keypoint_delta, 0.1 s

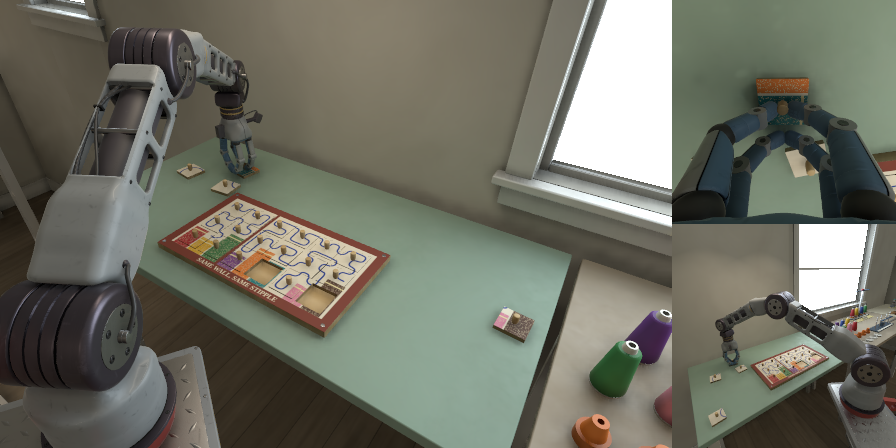R -266 577 1056, 0 100 0, 73 0 -68, 7, tips 19 -12 146, 18 11 147, -18 6 146, -18 -6 146. Base. Camera 604, 1 59 81, 100 -1 0

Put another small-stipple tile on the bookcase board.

R500500500505500495495500505t500507497i500489496m500492496r500508496 B500500500
